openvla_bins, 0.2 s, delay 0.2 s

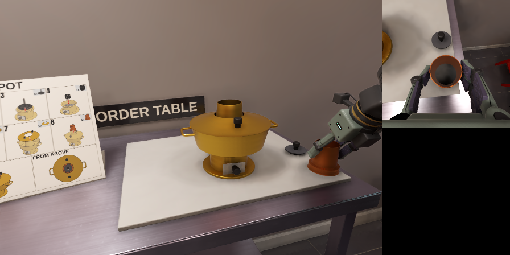R 356 61 560, -3 57 82, 99 -10 10, 62. Camera 333, -5 -94 -34

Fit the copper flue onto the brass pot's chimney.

128 128 128 128 128 128 100
